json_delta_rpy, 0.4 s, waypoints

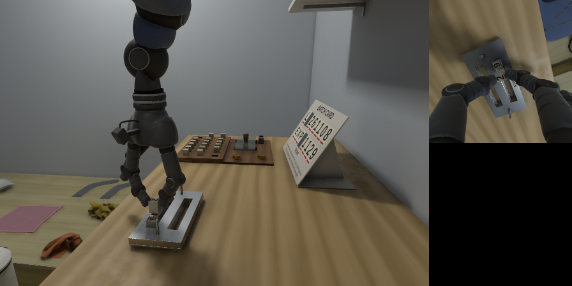R 172 -636 872, 0 0 -100, 40 92 0, 63, tips 0 -18 176, 15 17 178, -15 118 160. Base. Camera -299 -848 1122, 94 18 -27, 19 -98 -1

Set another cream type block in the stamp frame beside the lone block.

{"arm": {"position": {"x": 0.0, "y": 0.0, "z": -10.0}, "rotation": {"roll": -0.1, "pitch": 0.0, "yaw": 0.5}, "grip": 0.32, "thumb": {"thumb_x": 0.0, "thumb_y": 4.6, "thumb_z": -1.7}, "index": {"index_x": 0.0, "index_y": -6.2, "index_z": -1.3}, "middle": {"middle_x": 0.0, "middle_y": 0.3, "middle_z": -0.2}}, "base": {"forward": 0.4, "left": -0.1, "turn_left": 0.0}}
